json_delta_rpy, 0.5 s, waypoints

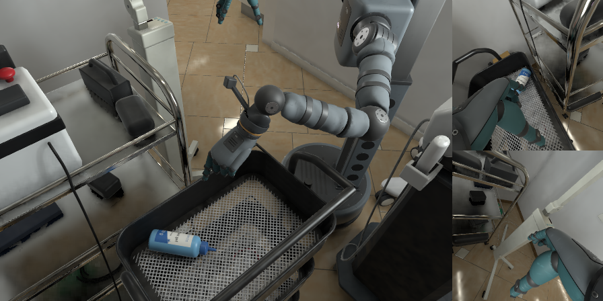R 434 81 1053, 0 0 -100, 100 0 0, 96, tips 15 -12 123, 21 106 124, 4 106 125, -13 107 122, -28 104 102. L 437 515 910, 7 -24 -97, -68 -72 13, 72, tips 15 12 123, 15 -106 124, 6 -44 75, -10 -40 67, -21 -39 60. Camera 373 1037 1580, 7 -64 -76, -99 -11 0

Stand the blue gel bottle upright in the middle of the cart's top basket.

{"right": {"position": {"x": -0.1, "y": 0.1, "z": 0.4}, "rotation": {"roll": 0.1, "pitch": 0.0, "yaw": 0.0}}, "left": {"position": {"x": 24.6, "y": 61.3, "z": -29.6}, "rotation": {"roll": 10.0, "pitch": -1.4, "yaw": 14.6}, "thumb": {"thumb_x": -0.1, "thumb_y": -0.3, "thumb_z": 0.1}, "index": {"index_x": 0.2, "index_y": -0.1, "index_z": 0.5}, "middle": {"middle_x": 0.2, "middle_y": -0.3, "middle_z": -0.7}, "ring": {"ring_x": -0.1, "ring_y": 0.0, "ring_z": 0.1}, "little": {"little_x": 0.3, "little_y": 0.1, "little_z": 0.1}}}
